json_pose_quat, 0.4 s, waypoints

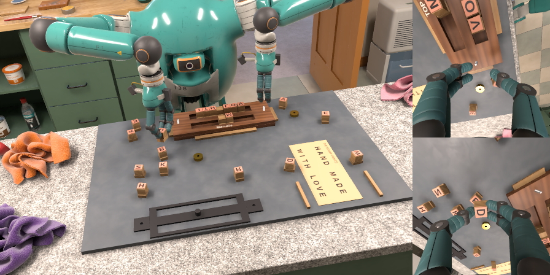R 503 -120 958, 6 -1 -100, -86 51 -5, 18, tips 0 -18 145, 12 16 147, -12 17 146. L 376 211 947, 2 -1 -100, -93 36 -3, 31, tips 0 25 145, 12 -23 147, -12 -23 146. Base. Camera 1439 -65 1605, -80 6 -60, 14 99 -9
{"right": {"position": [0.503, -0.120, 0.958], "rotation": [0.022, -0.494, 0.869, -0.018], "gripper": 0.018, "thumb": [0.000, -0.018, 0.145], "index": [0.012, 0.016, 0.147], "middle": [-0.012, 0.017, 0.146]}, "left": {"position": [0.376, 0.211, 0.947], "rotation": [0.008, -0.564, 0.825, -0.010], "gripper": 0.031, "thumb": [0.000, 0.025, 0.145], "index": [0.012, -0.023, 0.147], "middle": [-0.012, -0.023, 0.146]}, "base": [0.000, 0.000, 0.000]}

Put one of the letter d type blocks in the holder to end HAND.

{"right": {"position": [0.437, -0.010, 0.958], "rotation": [0.036, -0.645, 0.763, -0.039], "gripper": 0.003, "thumb": [0.000, -0.010, 0.142], "index": [0.012, 0.010, 0.144], "middle": [-0.012, 0.010, 0.144]}, "left": {"position": [0.355, 0.278, 0.939], "rotation": [0.005, -0.469, 0.883, -0.002], "gripper": 0.030, "index": [0.012, -0.023, 0.146]}, "base": [0.000, 0.000, -0.001]}
